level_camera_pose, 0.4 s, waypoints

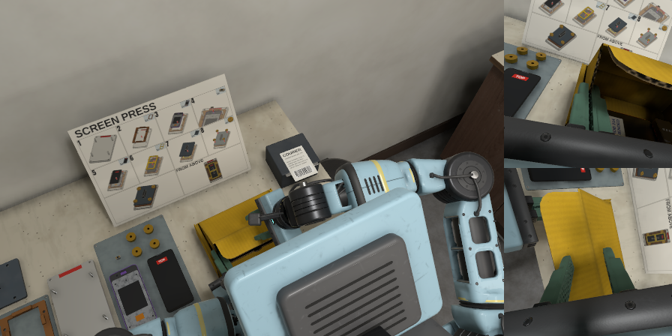R -9 966 456, -52 84 18, -41 -43 81, 39. L -104 1058 425, -49 21 85, 86 -5 51, 2. Base. Camera 1148, -2 84 54, 100 2 0
R498741364448584518459457581039 L474765356451521585586495551002 B500500500

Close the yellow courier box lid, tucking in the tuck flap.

R497749365449584518459458581040 L474764357451522584586495551000
